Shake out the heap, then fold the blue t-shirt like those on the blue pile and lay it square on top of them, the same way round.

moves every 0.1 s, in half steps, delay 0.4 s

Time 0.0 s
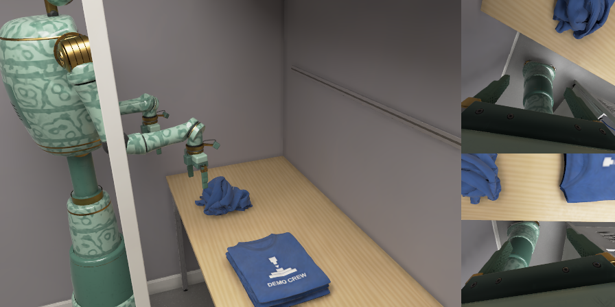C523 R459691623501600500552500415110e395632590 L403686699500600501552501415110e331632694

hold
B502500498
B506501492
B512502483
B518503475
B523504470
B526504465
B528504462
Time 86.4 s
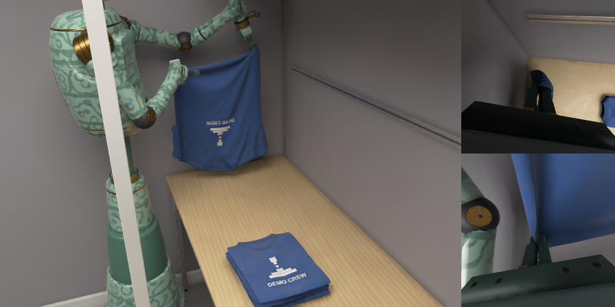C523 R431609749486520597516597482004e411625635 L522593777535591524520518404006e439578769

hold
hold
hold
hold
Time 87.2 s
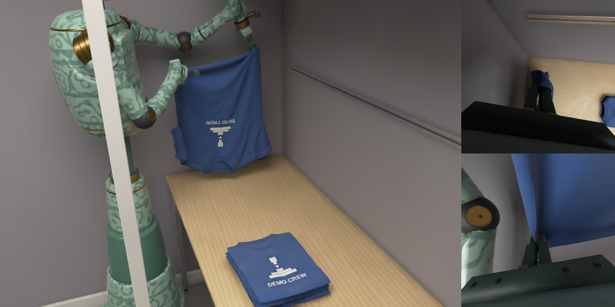C523 R431609749486520597516597482004e411625635 L522593777535591524520518404006e439578769

hold
hold
hold
hold
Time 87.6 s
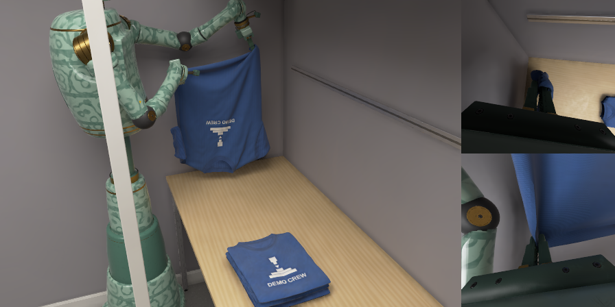C523 R431609749486520597516597482004e411625635 L522593777535591524520518404006e439578769

hold
hold
hold
hold
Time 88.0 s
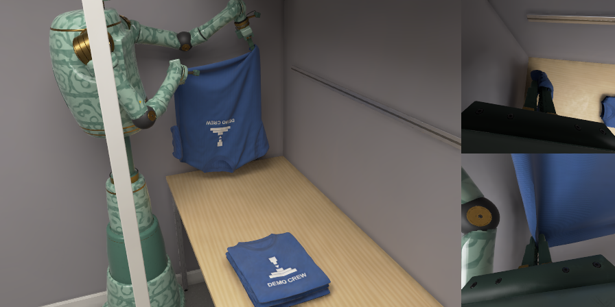C523 R431609749486520597516597482004e411625635 L522593777535591524520518404006e439578769

hold
hold
hold
hold
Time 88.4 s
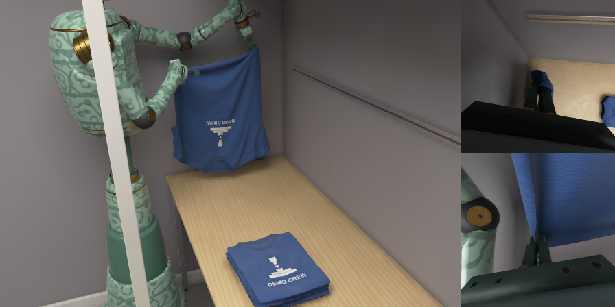C523 R431609749486520597516597482004e411625635 L522593777535591524520518404006e439578769

hold
hold
hold
hold
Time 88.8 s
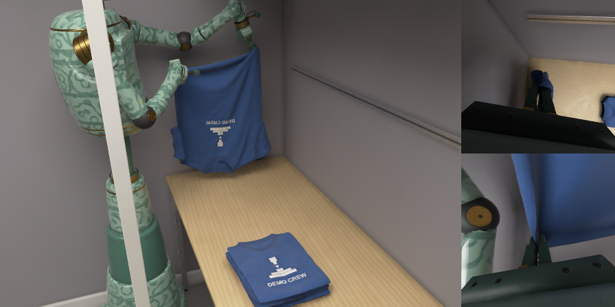C523 R431609749486520597516597482004e411625635 L522593777535591524520518404006e439578769

hold
hold
hold
hold
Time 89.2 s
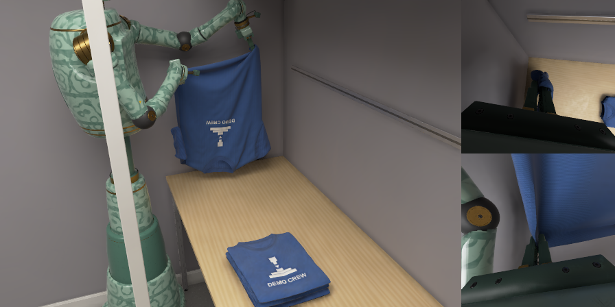C523 R431609749486520597516597482004e411625635 L522593777535591524520518404006e439578769

hold
hold
hold
hold
